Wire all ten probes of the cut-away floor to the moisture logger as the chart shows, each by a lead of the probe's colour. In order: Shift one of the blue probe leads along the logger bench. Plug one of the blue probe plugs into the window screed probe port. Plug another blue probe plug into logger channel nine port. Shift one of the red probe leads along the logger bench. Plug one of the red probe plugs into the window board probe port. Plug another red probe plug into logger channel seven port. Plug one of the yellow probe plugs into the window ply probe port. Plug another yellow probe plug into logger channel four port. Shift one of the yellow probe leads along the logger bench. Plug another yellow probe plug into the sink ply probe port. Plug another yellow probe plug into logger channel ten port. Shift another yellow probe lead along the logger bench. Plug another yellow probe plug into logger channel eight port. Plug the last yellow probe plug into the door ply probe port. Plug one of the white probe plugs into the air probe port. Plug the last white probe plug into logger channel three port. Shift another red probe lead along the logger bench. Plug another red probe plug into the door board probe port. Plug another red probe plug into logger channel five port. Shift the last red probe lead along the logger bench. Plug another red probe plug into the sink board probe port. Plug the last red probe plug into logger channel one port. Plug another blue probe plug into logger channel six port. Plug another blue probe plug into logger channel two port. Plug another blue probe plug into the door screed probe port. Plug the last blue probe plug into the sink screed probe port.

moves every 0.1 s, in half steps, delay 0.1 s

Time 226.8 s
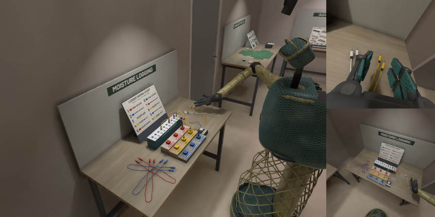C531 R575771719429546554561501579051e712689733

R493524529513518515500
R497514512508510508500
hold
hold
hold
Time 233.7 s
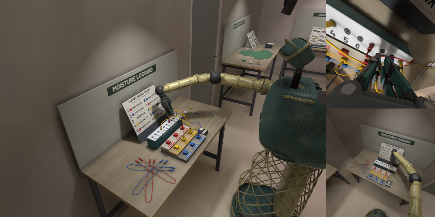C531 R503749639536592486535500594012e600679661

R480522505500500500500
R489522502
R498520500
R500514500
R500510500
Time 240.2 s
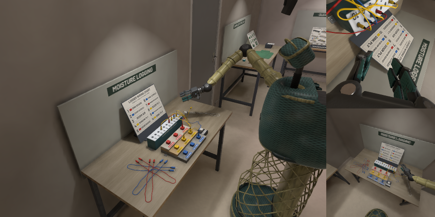C531 R536726673408537490467410472052e682640720

R525504543530454495500
R524504545531454493500
R524506547531454491500
R524504547531454491500
R522506546531456489500
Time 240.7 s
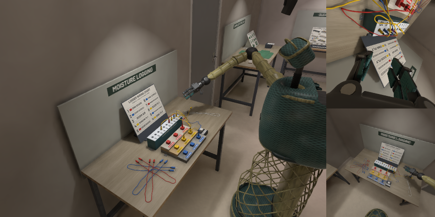C531 R543728684421550464482426436052e697651727

R520506546532456487500
R517506541532456487500
R515508539530458485500
R513508538531458483500
R511508538533458481500
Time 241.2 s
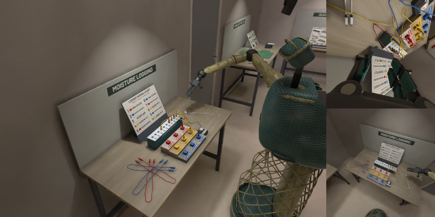C531 R549731696447572455505449414052e695653727

R510510535533460481500
R509510531534460479500
R507512531534460479500
R504514528534462477500
R502516525537462476500
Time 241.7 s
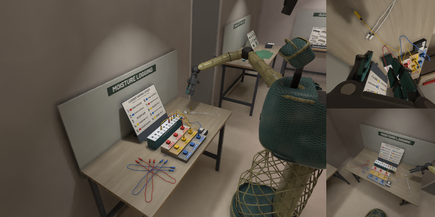C531 R553735706478591466532474409052e680645721

R501516523537462476500
R501518521537464476500e430470458
R502518517537466474500e428474456
R501520515539468475500e425472451
R497522512539468475500e423472444
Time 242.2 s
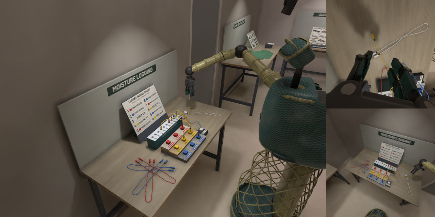C531 R555741713509600496558492419052e662637711

R498524510540470473500e420476439
R496524507542472473500e419482437
R497526503542472473500e418486433
R498530501542472471500e417492428
R496534501544476472500e413504425
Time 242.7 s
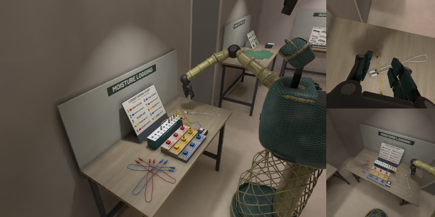C531 R555748716530588537578500437052e640633695

R494536499543478474500
R497536497543478474500
R497538495545480474500
R498542493547482474500e412546413
R498548493547484476500e418560421
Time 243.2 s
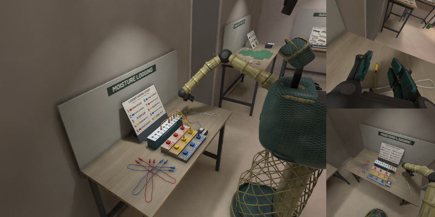C531 R555758716538555574589501454052e617640674

R502560500535488484500e436568443
R505570505519494490500e458570471
R507564506507498496500
R505546505
R504524501
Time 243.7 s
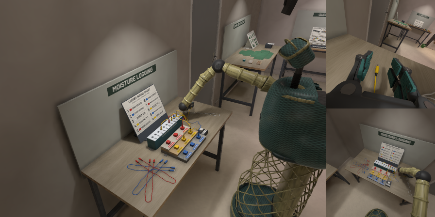C531 R556774718538538584591500459052e607655666

hold
hold
R498498500
R500502502500500500472
R505514514
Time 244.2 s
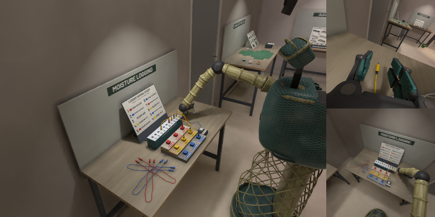C531 R557775718538538584591500459052e607656666

R512526526
R512532526e502526517
R508532518e499528512
R504526509e499522506
R502518500e498516501
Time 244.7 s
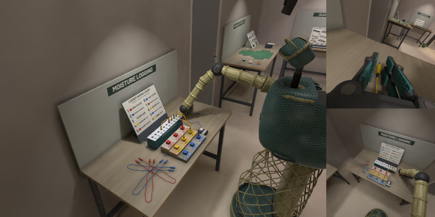C531 R559783724538538584591500459024e607663669

hold
hold
R500506500500500502477
hold
hold
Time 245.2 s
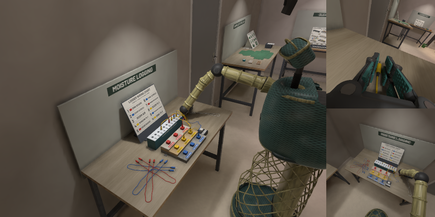C531 R559783724538537585591501459012e607663669

hold
hold
hold
R499484498
R497456495
R497422489493504502500e522434510
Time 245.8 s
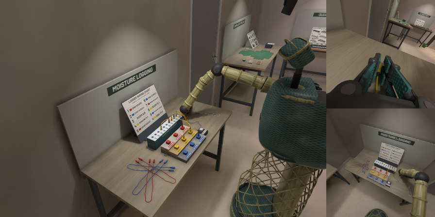C531 R559779723537538585591501459012e607659668

R497402479486510505500e538418522
R494396474482512508500e544414523
R491398469479514509500e545418519
R489402460477516511500e545426517
R485406451479518511500e542436512
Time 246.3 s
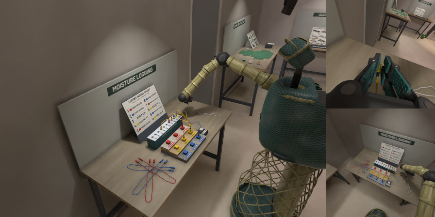C531 R557752716542555573586501450012e619637673

R483418436478516513500e534448506
R478432421478516513500e524458502
R477448410478516513500e515470497
R474460403478518513500e510478494
R473470399478518515500e506486493
